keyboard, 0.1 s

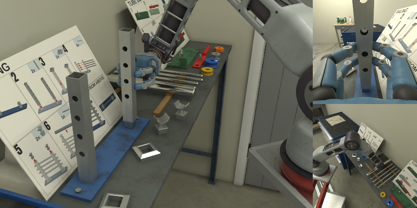R -70 383 859, -34 1 -94, -94 0 34, 23, tips 18 -19 146, 18 20 146, -18 20 147, -18 -19 146. Base. Camera 539, 0 47 88, 100 0 0

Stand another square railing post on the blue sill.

> f7 x15
